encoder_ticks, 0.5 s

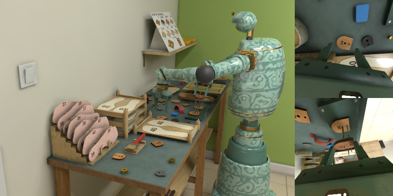R joints 63 9 -77 117 77 -85 -146, 317 144 103, 4 62 -78, -100 3 -3, 58. L joints 85 63 -89 93 113 -97 -48, 490 387 62, 0 0 -100, -95 31 0, 67. Torso joints 334. Base. Camera -40 1960 645, 35 -89 -30, -93 -37 2
2760,2149,1167,3378,2928,1076,391,58,3020,2762,1033,3103,3338,950,1499,67,334,0,0,2048

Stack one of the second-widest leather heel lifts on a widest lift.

2663,2179,1157,3322,2856,1182,269,48,2955,2743,1031,3071,3274,1029,1459,67,333,0,0,2048
